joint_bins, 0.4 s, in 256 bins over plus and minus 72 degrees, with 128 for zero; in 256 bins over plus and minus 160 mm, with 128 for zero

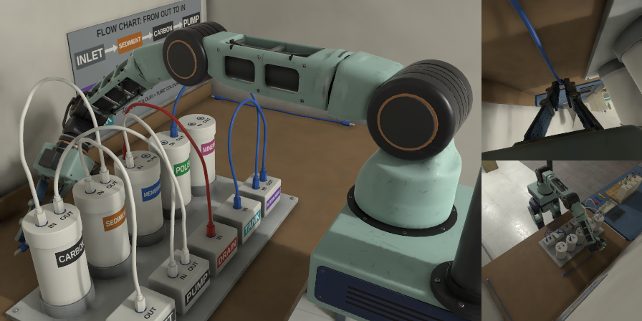R joints 5 83 0 43 -129 -74 -122, 678 150 46, -6 76 -65, -100 -6 1, 14. Torso joints 432. Base. Camera -51 606 626, 43 -77 -48, -87 -50 1

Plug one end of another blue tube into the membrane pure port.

118 94 116 164 122 154 153 1 128 128 128 128
